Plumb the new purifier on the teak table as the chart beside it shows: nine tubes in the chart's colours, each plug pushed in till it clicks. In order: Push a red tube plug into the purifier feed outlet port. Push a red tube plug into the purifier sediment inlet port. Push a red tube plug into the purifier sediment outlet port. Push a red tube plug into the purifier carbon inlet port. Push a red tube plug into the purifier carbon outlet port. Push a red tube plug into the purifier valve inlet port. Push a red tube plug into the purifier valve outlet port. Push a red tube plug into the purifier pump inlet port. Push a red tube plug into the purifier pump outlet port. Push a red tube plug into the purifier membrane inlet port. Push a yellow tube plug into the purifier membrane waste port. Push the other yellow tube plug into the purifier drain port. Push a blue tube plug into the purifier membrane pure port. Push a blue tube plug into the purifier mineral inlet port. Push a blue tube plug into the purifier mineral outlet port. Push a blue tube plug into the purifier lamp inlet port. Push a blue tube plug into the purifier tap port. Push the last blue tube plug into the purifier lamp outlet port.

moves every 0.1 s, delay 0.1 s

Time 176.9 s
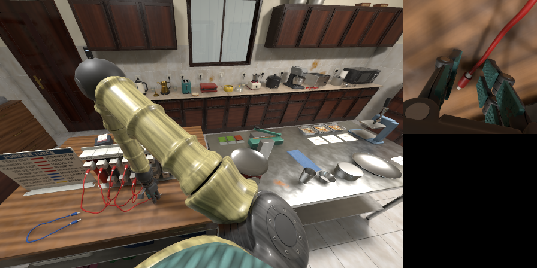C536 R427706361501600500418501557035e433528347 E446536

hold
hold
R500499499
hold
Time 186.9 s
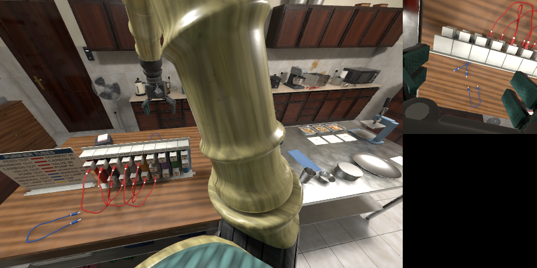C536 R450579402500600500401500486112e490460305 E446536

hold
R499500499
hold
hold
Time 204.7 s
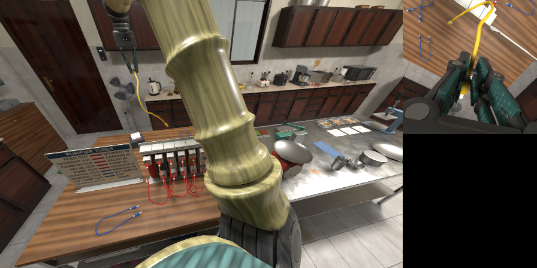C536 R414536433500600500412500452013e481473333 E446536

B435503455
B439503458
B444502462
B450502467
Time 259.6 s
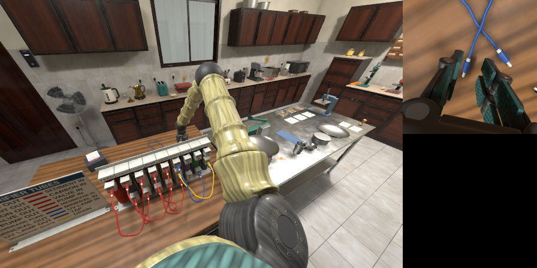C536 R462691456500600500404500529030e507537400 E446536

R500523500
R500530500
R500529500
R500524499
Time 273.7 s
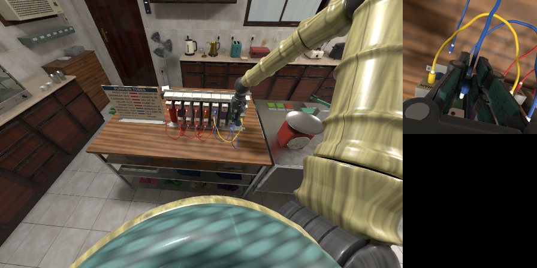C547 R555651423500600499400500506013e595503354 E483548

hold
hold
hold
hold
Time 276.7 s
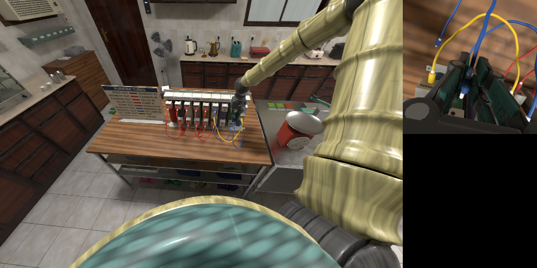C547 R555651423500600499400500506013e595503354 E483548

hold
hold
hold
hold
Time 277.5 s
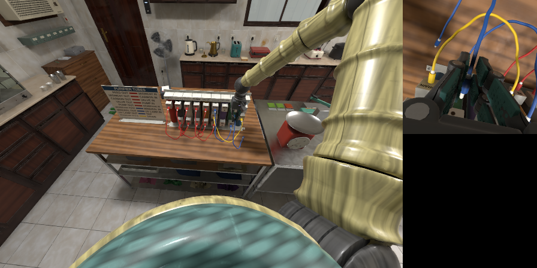C547 R555651423500600499400500506013e595503354 E483548

hold
hold
hold
hold
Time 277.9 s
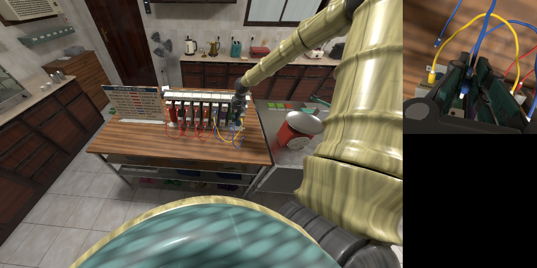C547 R555651423500600499400500506013e595503354 E483548

hold
hold
hold
hold
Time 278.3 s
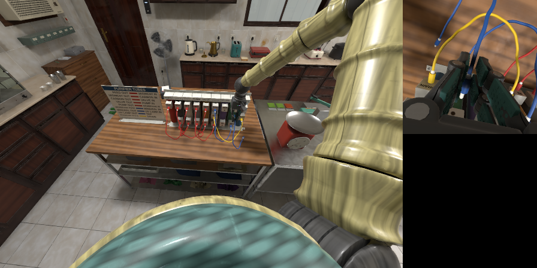C547 R555651423500600499400500506013e595503354 E483548

hold
hold
R499499501500500494500
R499500503499500488500
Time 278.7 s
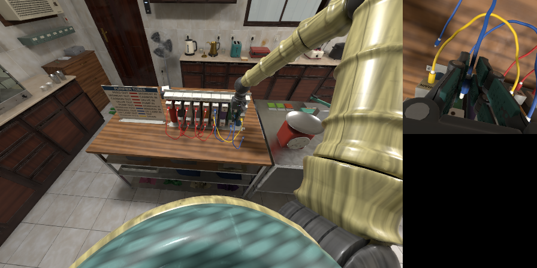C547 R555651423501600499400501506013e591502354 E483548

R498500505499500485500
R497499505499500484500
R500499504499500484500e446498510
R501500504499500484500e449502509
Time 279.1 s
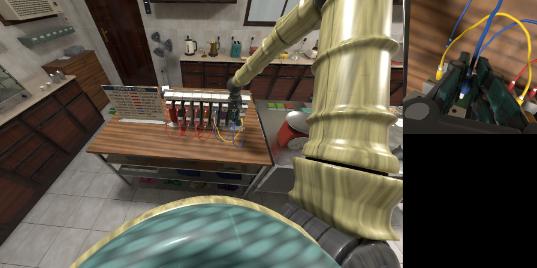C547 R555651425523597498403523505013e569500358 E483548

R500500505499500484500e449505508
R499500505499500484500
R499499503499500487500
R499499502500500491500
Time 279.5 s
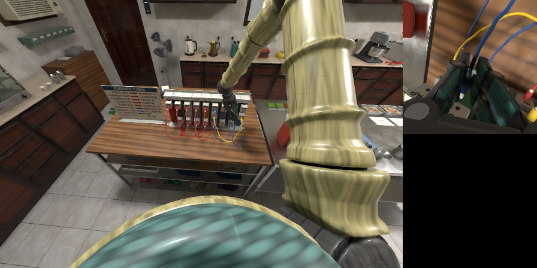C547 R555651427544590497411545505013e548502361 E483548

R500499501500500495500
R501500500
hold
hold
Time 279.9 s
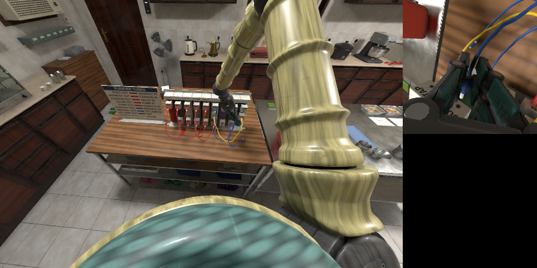C547 R555651428550586497414550505013e544503362 E483548

hold
hold
hold
hold
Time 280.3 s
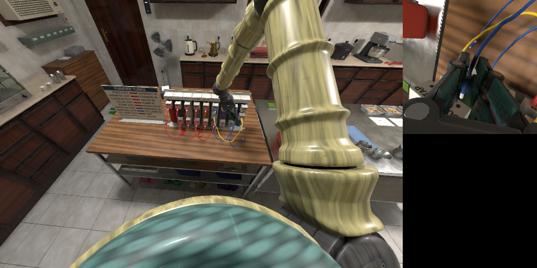C547 R555651428550587497414550505013e544503361 E483548

hold
hold
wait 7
R500500503
R500500507
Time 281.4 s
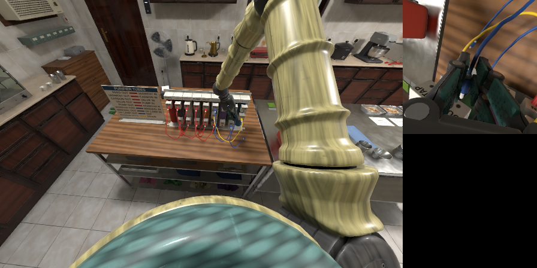C547 R555651428550587497414550505013e544503362 E483548

R500500508
R500499507
R500499506
R500499505
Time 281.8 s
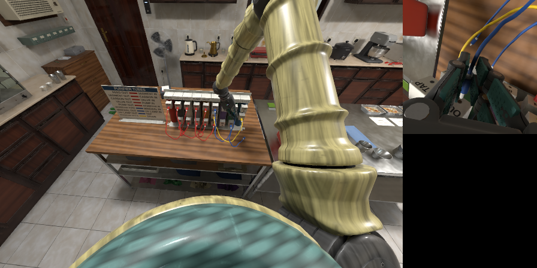C547 R555651431550587496414550505013e545505363 E483548

R500500506
R501500508
R501500511
R501499514
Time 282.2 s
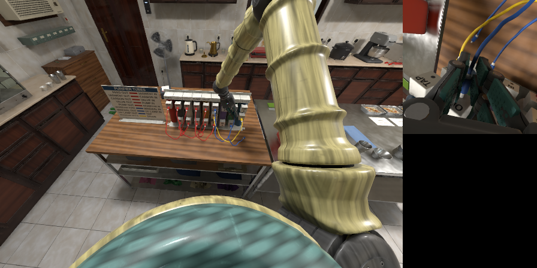C547 R555651434550587496414550505013e545507364 E483548

R500499510e505504503
hold
R500500502
R500499500
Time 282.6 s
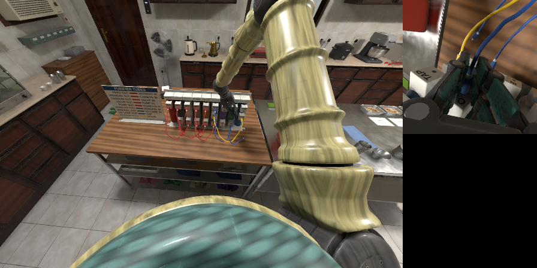C547 R555651437550587496414550505013e546508365 E483548

hold
hold
R499499500501499500517
hold
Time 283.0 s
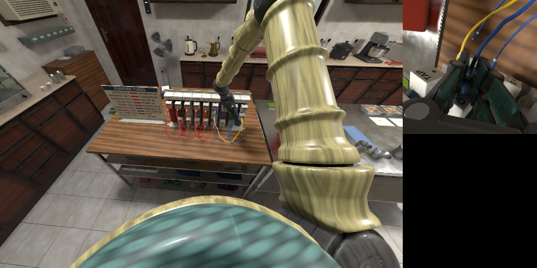C547 R555651437550587496414550505013e546508365 E483548

R499499500500500500500
hold
R496494498
R489482495
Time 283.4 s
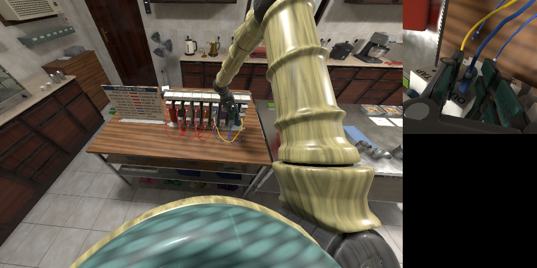C547 R555651436550587497414550505030e546507364 E483548

R493475489501503503500
R508475483501507509500
R529479479502512515500e553473479
R547486476503517521500e556472473
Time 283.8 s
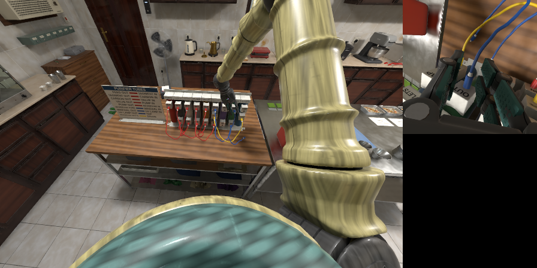C547 R557641432542591495410542512030e559496357 E483548

R555493474505520523500e560476471
R554497475508520522500e562482471
R545512480508519518500e547495483
R531538488506517512500e531516505
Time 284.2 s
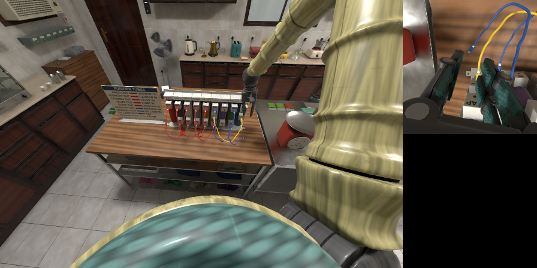C547 R579639422508600497409509541030e582489346 E483548

R517559497503514506500
R506567504501511502500
R500564505500508500500
R495557502500505500500
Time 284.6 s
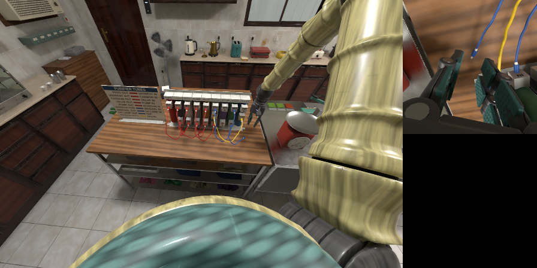C547 R586664420499600500419500558030e585505358 E483548

R493547500501503500500
R492536500
R493523501
R496510500
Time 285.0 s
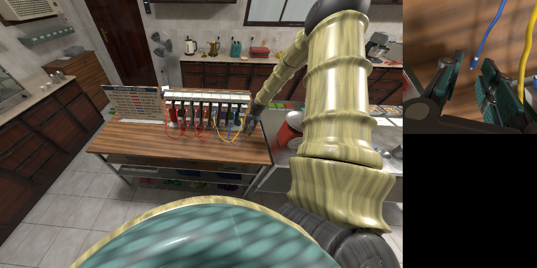C547 R583683421499600500421500562030e582518367 E483548

hold
hold
R499499499
hold
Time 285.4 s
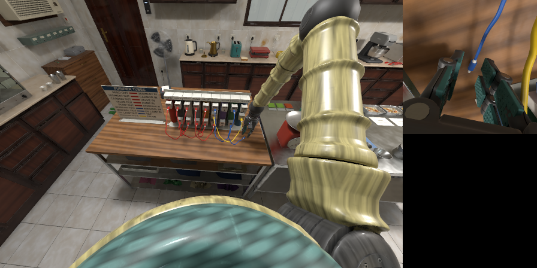C547 R583685421499600500421499562030e582518368 E483548

hold
R499500500
R499500500
hold
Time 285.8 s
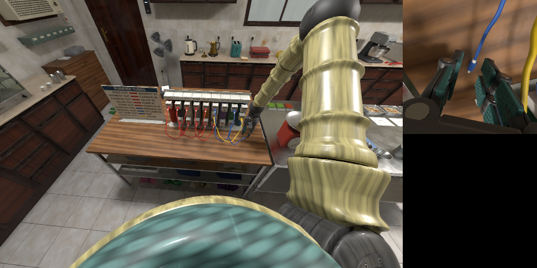C547 R583685421499600500421499562030e582519368 E483548

hold
R499507500501503503496
R498514501502505507500
R498520501502505509500
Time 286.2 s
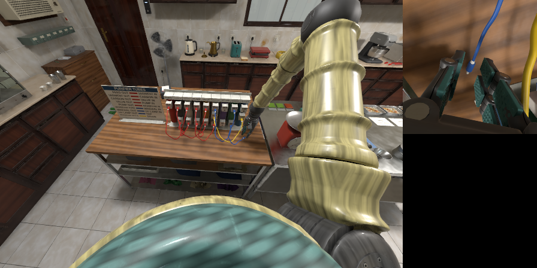C547 R582688421494600501424495565026e588522368 E483548

R497522502502504509500
R497520502502503507500
R496517501
R496515500
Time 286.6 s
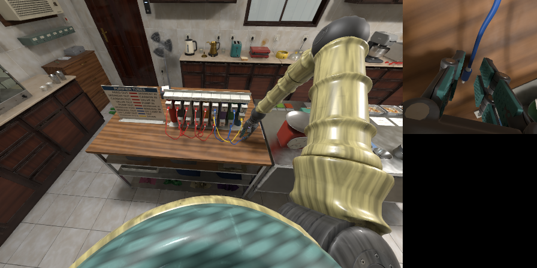C547 R581697422485599504428486568026e598531368 E483548

R496514500
R498513499
R498511500
R499506500
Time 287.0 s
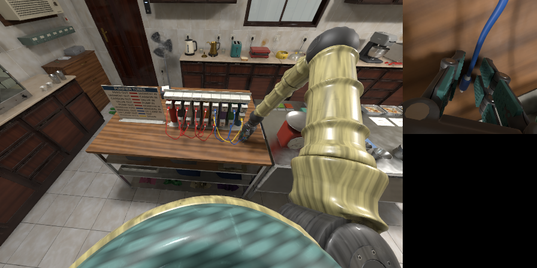C547 R580703422485599504428486568026e598536370 E483548

R499501500
hold
hold
hold
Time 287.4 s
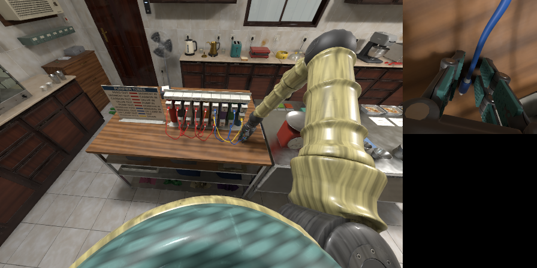C547 R580704422485599504428486568026e598537370 E483548

hold
hold
R500499499
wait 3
R499499500500500500474
hold
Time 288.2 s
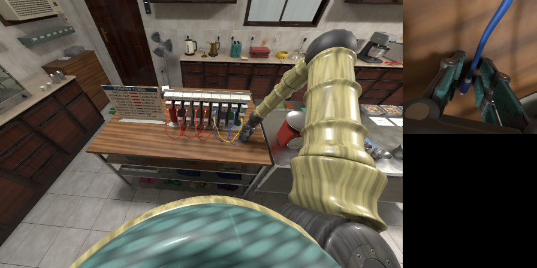C547 R580704422485599504428486568026e598537370 E483548

hold
hold
hold
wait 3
R504489493
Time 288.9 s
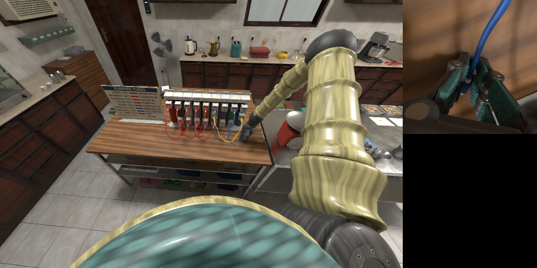C547 R580703422485599504428486568013e598537370 E483548

R509479487
R511471483500499500500
R511467483500497499500e510470482
R507459489500491496500e500463482
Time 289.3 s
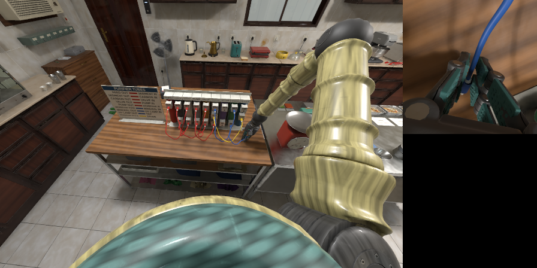C547 R584694417485599505427486567013e603525364 E483548

R504450495501484494500e487456482
R501441500503478492500e479449479
R500435500504474490500e477447475
R497433501505473490500e478448471
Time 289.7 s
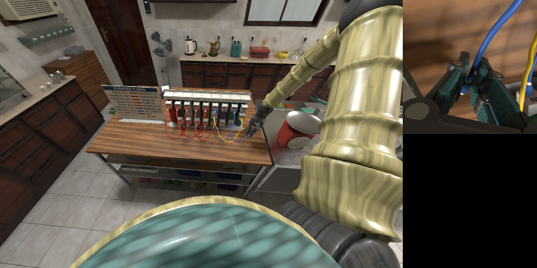C547 R586671415492600506411490545013e597504353 E483548

R491435503506474492500
R477442506507480493500
R462450509509486495500
R449460510509492496500
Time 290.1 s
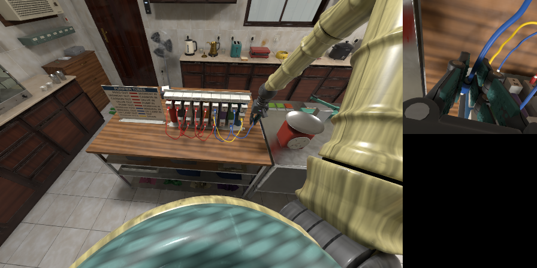C547 R579644417500599516401498512013e584484341 E483548

R441469509509497498500
R438480510510499499500
R439492510510499499500
R449516510508500500500
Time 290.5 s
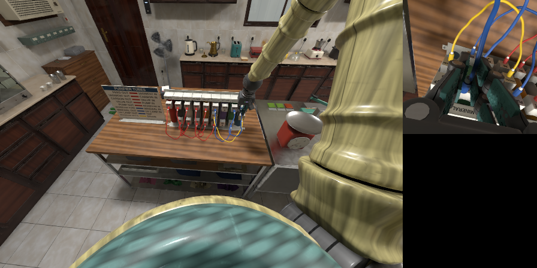C547 R554633421502595530400500507013e556477338 E483548

R462538508506500500500
R479551506504500500500
R492555504502500501500
R498554502
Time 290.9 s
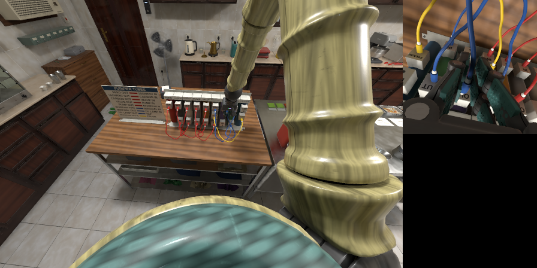C547 R540650424503593537400500507013e535490350 E483548

R501553501
R501553501
R501553501
R501549502
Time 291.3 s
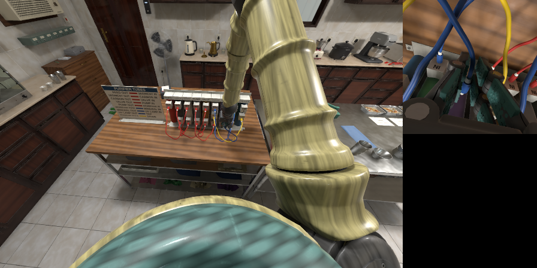C547 R539673425502593538400500506013e528509363 E483548

R502543503e487539520
R502530506e492530514
R502518509e500519509
R502508506e503510505
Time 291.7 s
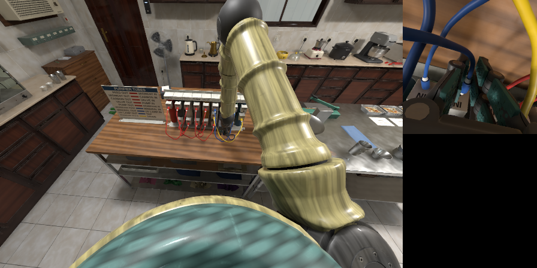C547 R539689427502593538400500506013e525522369 E483548

R501503502e501503502
hold
hold
R499499504
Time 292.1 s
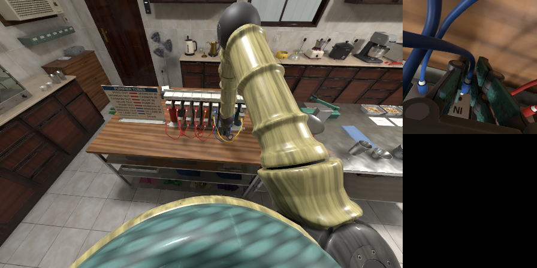C547 R539691428502593538400500507013e525523370 E483548

R500499507
R500500507
R500500507
R500499506
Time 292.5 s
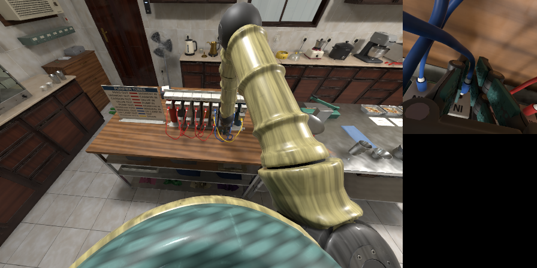C547 R539691431502593538400500507013e527524370 E483548

R500499506
R501499507
R501500508
R501500513
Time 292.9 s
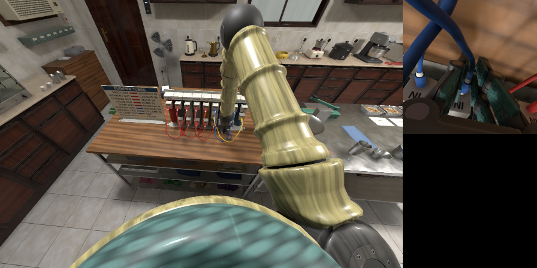C547 R540691434502593538400500507013e529524371 E483548

R501499517
R501498512
hold
R500499504
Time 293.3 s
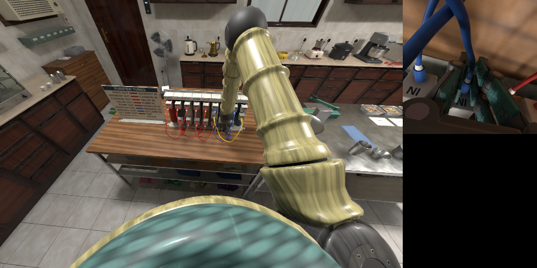C547 R540691438502593537400500507013e532525373 E483548

R500499502
hold
hold
R500500500500500500500
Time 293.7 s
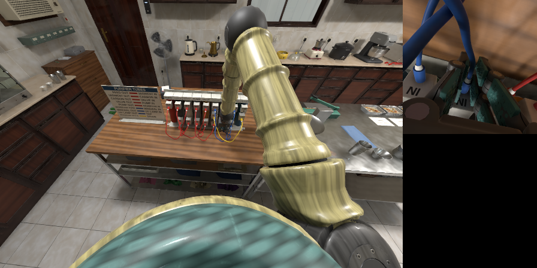C547 R540691437502593537400500506013e531525372 E483548

hold
hold
hold
hold
hold
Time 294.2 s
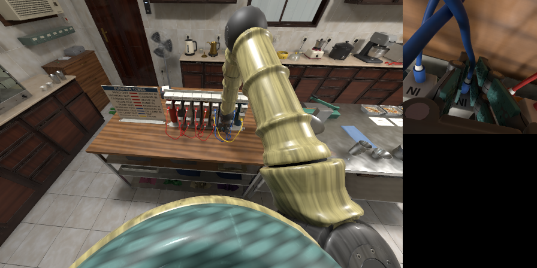C547 R540691437502593537400500506013e531525372 E483548

hold
hold
R500500500500500500517
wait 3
R499496498
